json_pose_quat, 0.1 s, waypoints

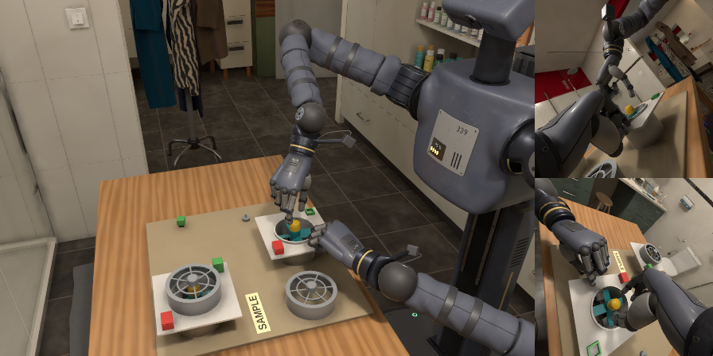R 461 -85 128, -1 0 -100, 79 61 -1, 26, tips 15 18 124, 15 75 126, 6 43 74, -9 40 65, -22 39 59. L 436 -15 85, 26 -72 -64, -22 60 -77, 0, tips 21 -44 80, 17 -48 125, 6 -44 74, -10 -40 66, -22 -39 60. Base. Camera 837 703 757, -31 -79 -52, -93 37 -2
{"right": {"position": [0.461, -0.085, 0.128], "rotation": [0.006, -0.443, -0.897, 0.001], "gripper": 0.026, "thumb": [0.015, 0.018, 0.124], "index": [0.015, 0.075, 0.126], "middle": [0.006, 0.043, 0.074], "ring": [-0.009, 0.040, 0.065], "little": [-0.022, 0.039, 0.059]}, "left": {"position": [0.436, -0.015, 0.085], "rotation": [0.073, -0.156, 0.892, -0.418], "gripper": 0.000, "thumb": [0.021, -0.044, 0.080], "index": [0.017, -0.048, 0.125], "middle": [0.006, -0.044, 0.074], "ring": [-0.010, -0.040, 0.066], "little": [-0.022, -0.039, 0.060]}, "base": [0.000, 0.000, 0.000]}

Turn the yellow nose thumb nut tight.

{"right": {"position": [0.461, -0.085, 0.143], "rotation": [0.042, -0.407, -0.912, -0.013], "gripper": 0.024, "thumb": [0.014, 0.018, 0.124], "index": [0.015, 0.072, 0.126], "middle": [0.006, 0.044, 0.074], "little": [-0.022, 0.039, 0.058]}, "left": {"position": [0.437, -0.014, 0.085], "rotation": [0.070, -0.157, 0.894, -0.414], "thumb": [0.021, -0.045, 0.080], "middle": [0.006, -0.043, 0.075]}}
